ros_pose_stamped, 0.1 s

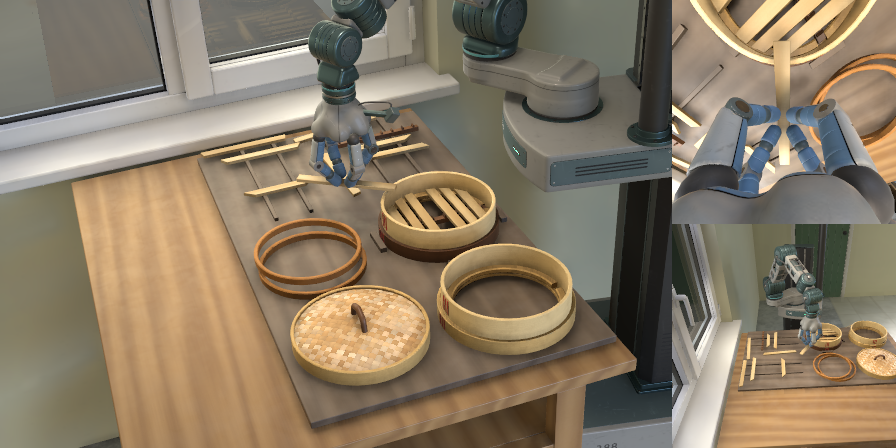R 511 139 110, 1 0 -100, 94 34 1, 19, tips 0 -20 156, 17 0 156, 0 18 155, -19 0 156. Base. Camera 622 1754 1045, -4 -84 -54, -99 11 -8
pose: {position: {x: 0.5106, y: 0.1391, z: 0.1099}, orientation: {x: 0.573, y: 0.819, z: 0.004, w: 0.004}}
gripper: {position: 0.0188}
thumb: {thumb_x: 0.0000, thumb_y: -0.0196, thumb_z: 0.1556}
index: {index_x: 0.0173, index_y: 0.0000, index_z: 0.1556}
middle: {middle_x: 0.0000, middle_y: 0.0182, middle_z: 0.1554}
ring: {ring_x: -0.0187, ring_y: 0.0000, ring_z: 0.1555}
base: {forward: 0.0000, left: 0.0000, turn_left: 0.000}

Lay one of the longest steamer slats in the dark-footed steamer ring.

pose: {position: {x: 0.4468, y: 0.1686, z: 0.1099}, orientation: {x: 0.719, y: 0.695, z: 0.002, w: 0.001}}
gripper: {position: 0.0038}
thumb: {thumb_x: 0.0000, thumb_y: -0.0175, thumb_z: 0.1547}
index: {index_x: 0.0125, index_y: 0.0000, index_z: 0.1535}
middle: {middle_x: 0.0000, middle_y: 0.0133, middle_z: 0.1533}
ring: {ring_x: -0.0137, ring_y: 0.0000, ring_z: 0.1534}
